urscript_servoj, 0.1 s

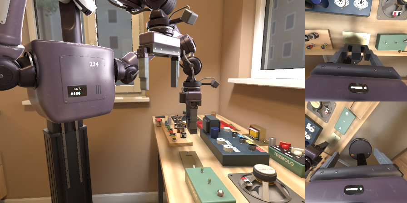R joints 159 -7 -134 91 -26 67 -159, 439 59 316, 0 0 -100, 0 -100 0, 110. L joints -28 133 30 123 -63 27 13, 410 270 161, 0 0 -100, 66 -75 0, 76. Torso joints 684. Base. Camera 721 -279 338, -67 73 -15, 74 68 -2
servoj([2.7783, -0.1277, -2.3431, 1.5866, -0.4608, 1.1712, -2.7792]) # right
rq_move(0) # right
servoj([-0.4951, 2.3257, 0.5227, 2.1429, -1.1001, 0.4727, 0.2203]) # left
rq_move(79) # left
set_torso([0.684])
set_base([0.000, 0.000, 0.0000])

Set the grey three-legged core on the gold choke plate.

servoj([2.7771, -0.1282, -2.3445, 1.5853, -0.4604, 1.1712, -2.7800]) # right
servoj([-0.5896, 2.3223, 0.4970, 2.1139, -1.0367, 0.4295, 0.2071]) # left
rq_move(102) # left
set_base([0.000, 0.000, -0.0002])
